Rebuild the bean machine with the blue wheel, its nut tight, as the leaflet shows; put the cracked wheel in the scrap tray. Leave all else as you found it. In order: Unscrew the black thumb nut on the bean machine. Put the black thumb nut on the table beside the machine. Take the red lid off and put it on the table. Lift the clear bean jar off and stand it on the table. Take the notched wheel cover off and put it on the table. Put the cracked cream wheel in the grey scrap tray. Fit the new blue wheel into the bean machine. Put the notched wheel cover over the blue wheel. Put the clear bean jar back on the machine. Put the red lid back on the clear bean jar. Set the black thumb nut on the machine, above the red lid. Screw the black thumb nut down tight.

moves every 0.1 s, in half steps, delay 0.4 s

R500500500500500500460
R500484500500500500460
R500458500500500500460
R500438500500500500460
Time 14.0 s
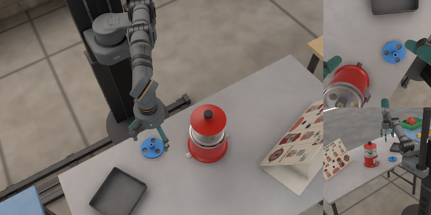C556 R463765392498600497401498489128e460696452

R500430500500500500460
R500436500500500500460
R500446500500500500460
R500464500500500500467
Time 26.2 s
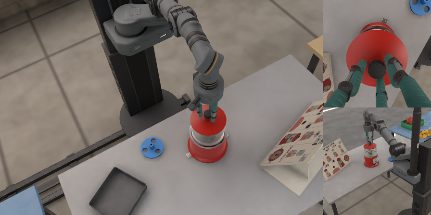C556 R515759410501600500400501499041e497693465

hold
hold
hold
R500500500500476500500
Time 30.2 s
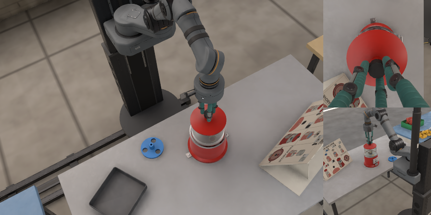C556 R515758410500600500412500548031e492671463

R502504501500546500500
R500502500500586500500
R500502500502604501500e508516505
R500502500502608501500
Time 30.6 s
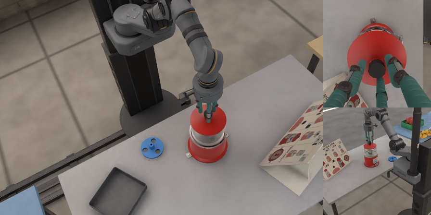C556 R515757410501600500412501548042e492671462

R502502501502608501500
R501502503501608503500
R500502500499608502500
R500502500500608500500
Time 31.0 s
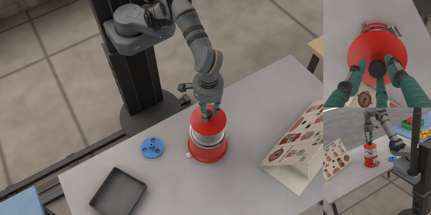C556 R515758410501600500450500587042e493672463

R500500500500608500500e505516503
R500500500500606500500
R500500500500606500500
R500498500502608501500
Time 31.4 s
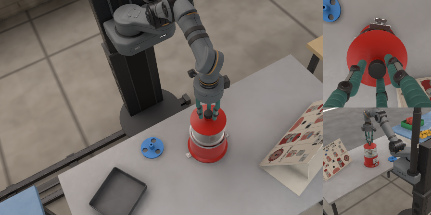C556 R515758410500600500530500595042e494675464

R501500498502608501500
R500502500500608500500
R500500500499608502500e505516508
R500498500499606502500
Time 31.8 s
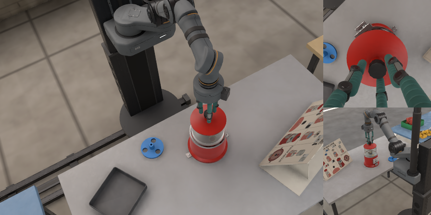C556 R515758410501600500590499543042e495677465

R502500501500606500500
R500500500500608500500
R500500500502608501500
R500500500502608501500e504522498
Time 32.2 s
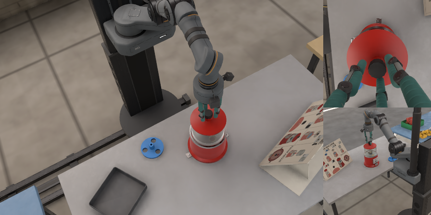C556 R515758410501600500593499463042e496680465

R501500498500606500500
R500500500500606500500
R499500502502608501500
R500502500502608501500
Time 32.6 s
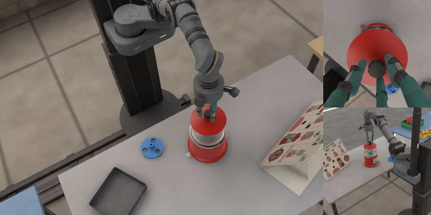C556 R515758410500600500536500407042e496683466

R501502498499608502500
R500500500501608503500e503522502
R500498500502608501500
R500500500500600500500
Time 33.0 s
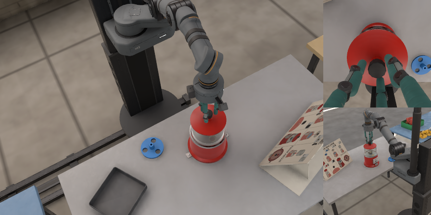C556 R515758410501600500456501410042e497687466

R500502500500560500500
R502500501500520500500
hold
R500500500500500500477
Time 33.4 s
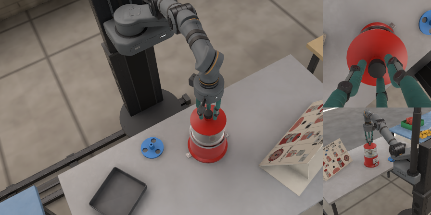C556 R515758410501600500404501471042e497691465

hold
R500500500
hold
hold
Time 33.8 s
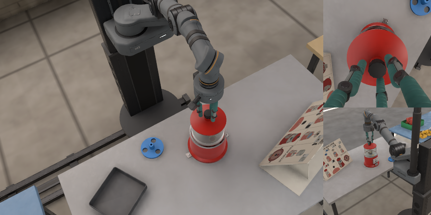C556 R515758410501600500400501499042e497692466

hold
hold
hold
R500500500500492500500
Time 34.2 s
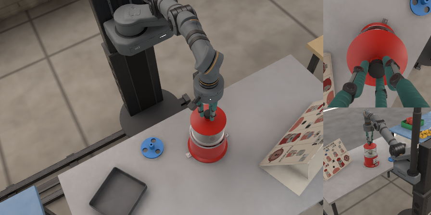C556 R515758410501600500400501499032e497692466

R500500500500454500500
R500498500500414500500
R500498500500396500500e499486502
R500496500500392500500
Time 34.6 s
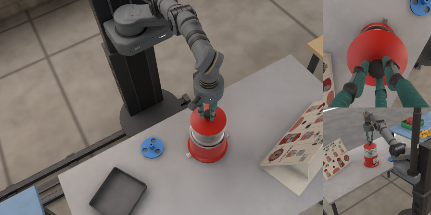C556 R515758410501600500400501499031e497692466

R500496500500392500500
R500494500498392499500
R500494500499392497500
R500494500499392497500
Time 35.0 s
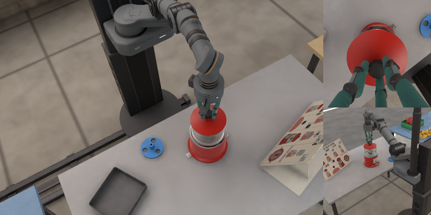C556 R515758410500600500410500456031e497690466

R500492500499392497500e496484500
R500492500499392497500e496486500
R500492500499394497500e496486500
R500492500499394497500
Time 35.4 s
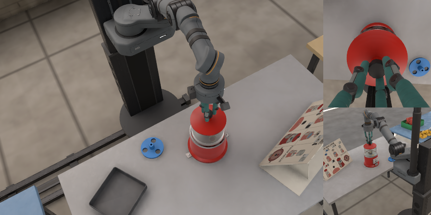C556 R515758410500600500472500404031e497685466

R500492500499392497500
R500492500501392498500
R500492500501392498500
R498492499501392498500
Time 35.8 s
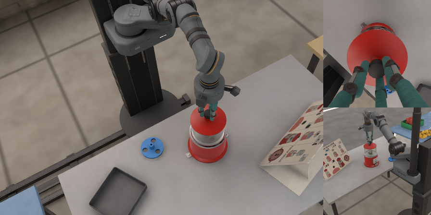C556 R515758410500600500551500414031e496682466

R498492499501392498500e494490498
R498492499501392498500e495492497
R500494500501392498500e493488496
R498494499501392498500
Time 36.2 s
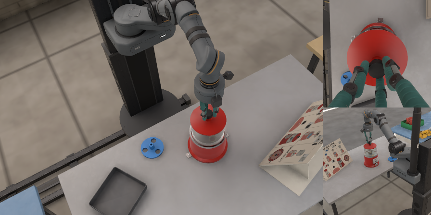C556 R515758410500600500598500479031e496679465

R498494499501392498500
R498494499501392498500
R497494501501394498500
R497494501501394498500e495494497
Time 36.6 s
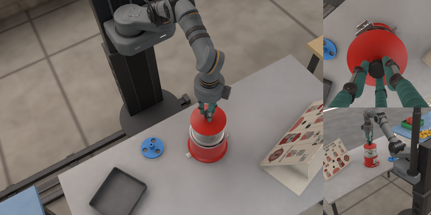C556 R515758410500600499582501557031e495676465

R497494501501392498500
R497494501501392498500
R497494501501392498500
R497494501501400498500
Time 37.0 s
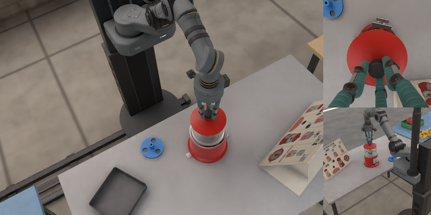C556 R515758410500600499504501600031e494673464

R497494501501438498500
hold
hold
R497494501501500498500
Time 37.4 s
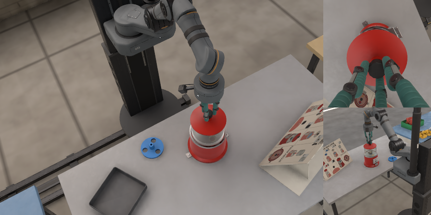C556 R515758410500600500429500571031e493672463

hold
hold
R497494501501500498511
hold
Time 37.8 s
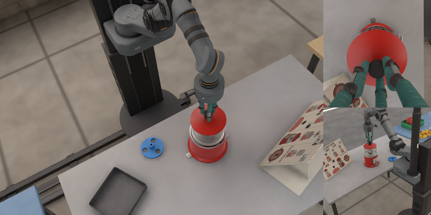C556 R515758410500600500413500548031e492671463

hold
hold
R503502502500508500500
R502502501500546500500
R502502501502586501500
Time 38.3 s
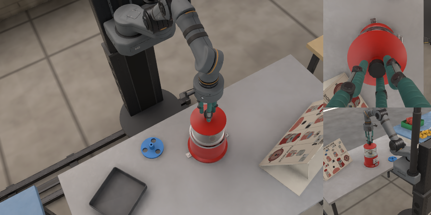C556 R515757410501600500413501548039e492671462

R500502500502604501500e509514504
R500504500500608500500
R502502501499608502500
R500502500502608501500
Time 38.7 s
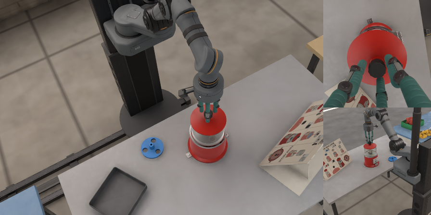C556 R515757410501600500427501568042e492671463

R500502500502608501500
R498500499500606500500e506514506
R502500501500606500500
R501500503500608500500
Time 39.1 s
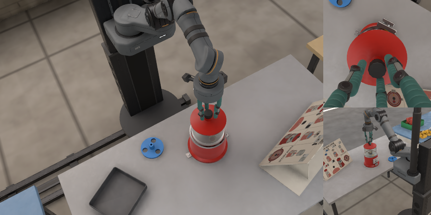C556 R515758410501600500500500600042e493673464

R500500500502608501500
R498500499502608501500
R500500500499608502500
R502500501499606502500e507520507
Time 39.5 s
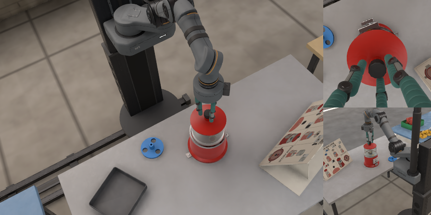C556 R515758410501600500573499568042e495676464

R502500501502606501500
R500500500500608500500
R499500497500608500500
R500500500500608500500
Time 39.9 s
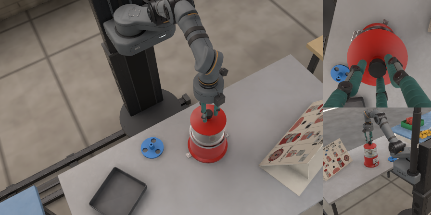C556 R515758410501600500600499493042e495678465

R500500500502608501500
R500500500502608501500
R501500498499606502500e505518503
R502502501499606502500
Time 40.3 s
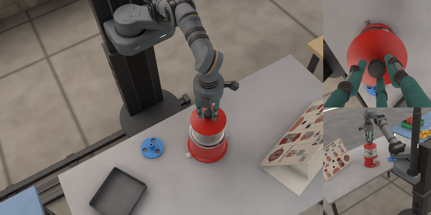C556 R515758410501600500563499422042e496681466

R501500503500608500500
R500500500502608501500
R499500497502608501500
R499502497500608500500e502524497
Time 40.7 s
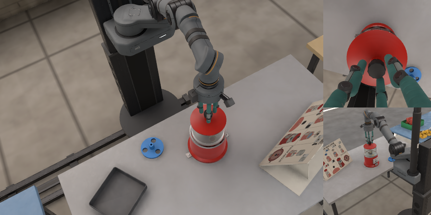C556 R515758410500600500486500401042e497685466

R499500502500606500500
R501498503502600501500
R500500500502562501500
R501502498500520500500
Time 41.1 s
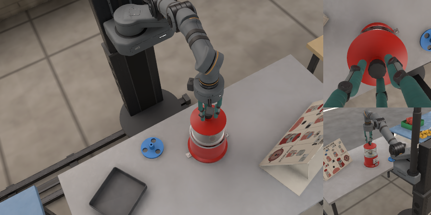C556 R515758409501600500417501444042e497688466

R500500500500502500500
R502498501500500500477
R500500500
hold
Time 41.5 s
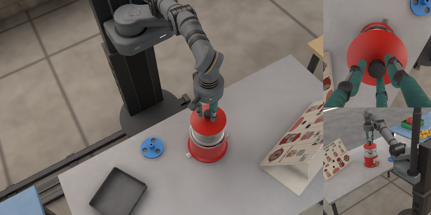C556 R515758410501600500400501497042e497692465

hold
hold
hold
R500500500500492500500
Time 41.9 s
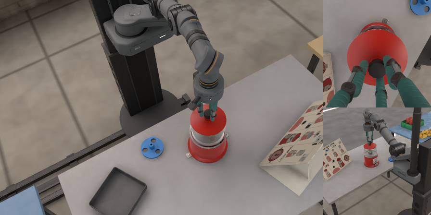C556 R515758410501600500400501499032e497692465

R500500500500454500500
R500498500500414500500
R500498500500396500500
R500498500498392499500e499488502
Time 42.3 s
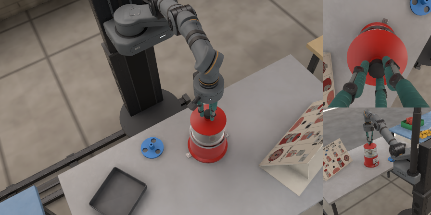C556 R515758410501600500400501498031e497692465

R500496500498392499500
R500496500498392499500
R500494500499392497500
R500494500499392497500
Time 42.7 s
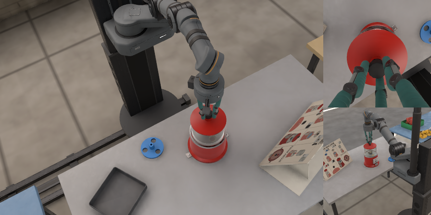C556 R515758410500600500415500447031e497688465

R500494500499392497500
R500492500499392497500
R500492500499392497500
R500494500499394497500e496488500
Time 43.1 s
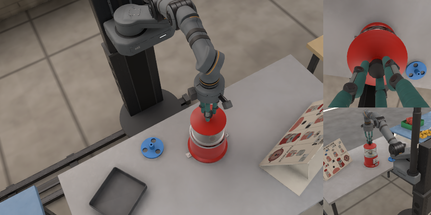C556 R515758410500600500492500400031e497685466

R500494500499394497500
R500494500499392497500
R500494500499392497500
R498494499502392497500
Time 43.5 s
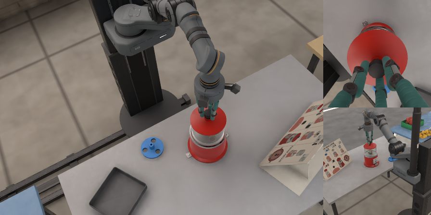C556 R515758410499600500568500426031e496681465

R500494500502392497500e493490496
R500494500501392498500
R500494500501392498500
R498494499501392498500
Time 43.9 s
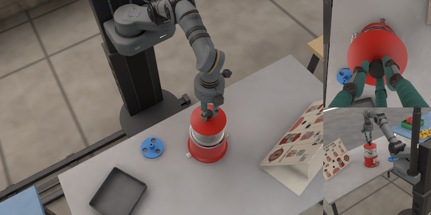C556 R515758410500600499599500489031e496678465

R497494501501392498500
R497494501501392498500
R499494502501394498500e495494497
R499494502501394498500
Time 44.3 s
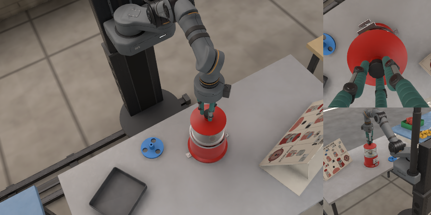C556 R515758410500600500569500573031e495676465

R497494501501392498500
R497494501501392498500
R497494501501392498500
R497494501501400498500
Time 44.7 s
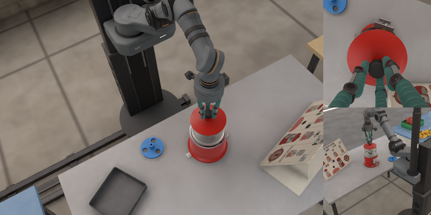C556 R515758410500600499494500600031e494673464

R497494501501438498500
hold
hold
R497494501501500498500
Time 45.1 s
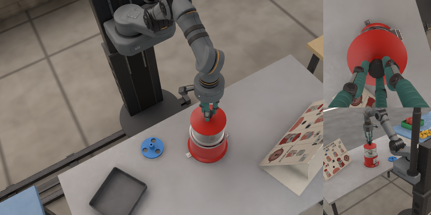C556 R515758410500600499423500564031e492671463

hold
hold
R497494501501500498511
hold
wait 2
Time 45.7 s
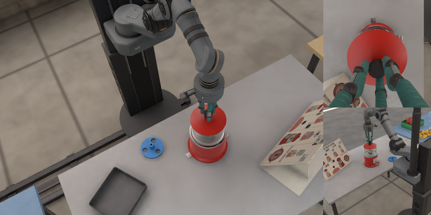C556 R515758410500600500412500548031e492670462

R502504501502508501500
R502504501502542501500e508512505
R502502501500580500500
R501502503500598500500
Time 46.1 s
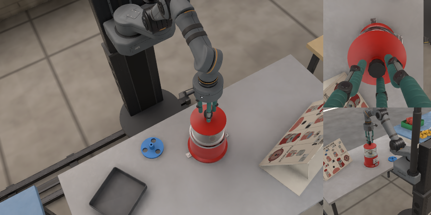C556 R515756410501600500412501548042e491670462

R500502500500600500500
R499502497502598501500
R502502501502598501500
R502502501501600503500
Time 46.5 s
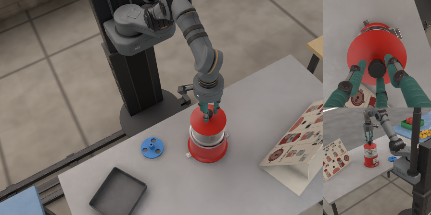C556 R515757410501600500439501579042e492672463

R502500501499600502500
R498500499500600500500e504512505
R498500499500600500500
R500500500500598500500
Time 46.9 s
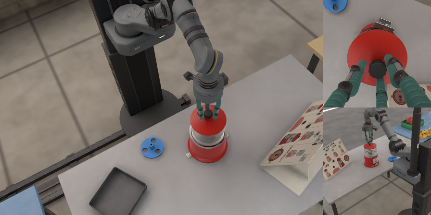C556 R515758410501600500511500599042e493673463

R502500501500598500500
R500500500502600501500
R500500500502600501500e504516500
R500500500500600500500
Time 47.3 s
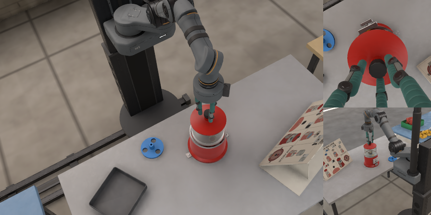C556 R515758410501600500576500564042e494676464

R502500501499598502500
R500500500499598502500
R501500498500600500500
R500500500500600500500e503516502
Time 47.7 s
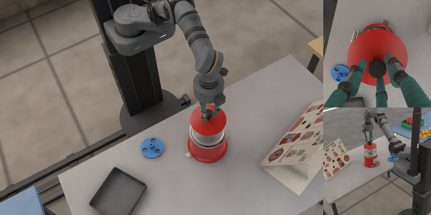C556 R515758410501600500600499494042e495678465

R500500500500600500500
R500500500500600500500
R500500500502592501500
R500500500502556501500
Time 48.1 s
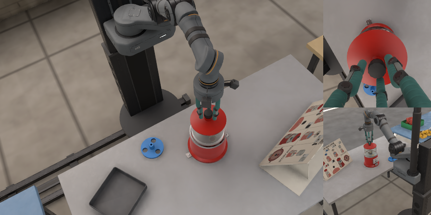C556 R515758410501600500568499427042e496680465

R500500500500520500500
hold
R500500500500498500477
hold
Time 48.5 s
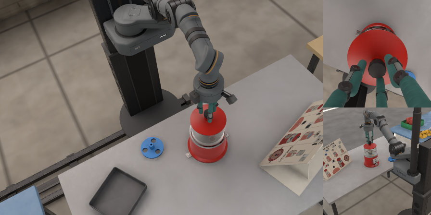C556 R515758410501600500505500400042e496683466

hold
hold
hold
hold
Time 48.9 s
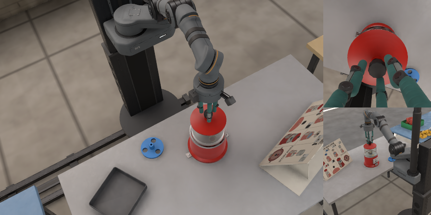C556 R515757410501600500502500400040e496683466

R500500500500494500500
R500498500500456500500
R500498500498416499500e498492503
R500498500498398499500
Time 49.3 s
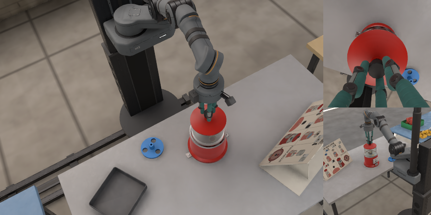C556 R515758410501600500502500400031e496684466

R500496500498394499500
R500496500498394499500
R500494500498396499500
R500494500499396497500
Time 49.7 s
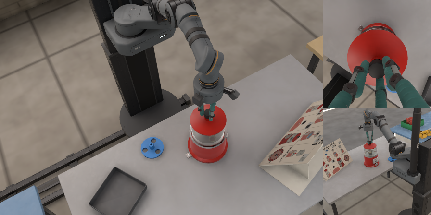C556 R515758410500600500543500410031e496683465

R500494500499394497500e496490500
R500492500499394497500
R500492500499396497500
R500492500499396497500
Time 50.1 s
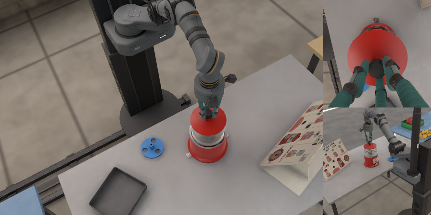C556 R515758410500600500595500468031e496679465

R498492499499394497500
R498492499499394497500
R497494501501396498500
R497494501501396498500e496494495
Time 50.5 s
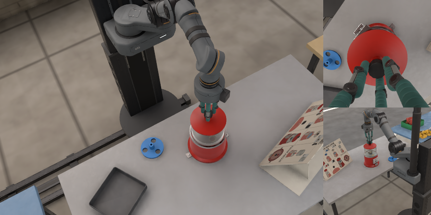C556 R515758410500600500589500546031e495677465

R499494502501394498500
R499494502501394498500
R497494501501396498500
R497496501501396498500
